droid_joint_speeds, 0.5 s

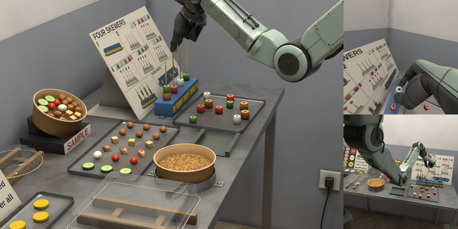R joints -13 38 85 -27 -88 72, 811 91 205, 36 23 -91, 53 -85 0, 6, tips 20 38 148, 21 72 150, 9 54 76, -13 52 68. Torso joints 636. Base. Camera -542 1154 672, 73 -56 -38, -62 -79 -2

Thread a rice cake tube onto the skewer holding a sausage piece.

[0.00, -0.07, -0.16, -0.01, 0.20, 0.11, 1.00, 0.000, 0.000, 0.000, 0.000, 0.000, 0.000, 0.000, 0.000, 0.000, 0.000, 0.000, 0.000, 0.000, 0.000, 0.000, 0.000]
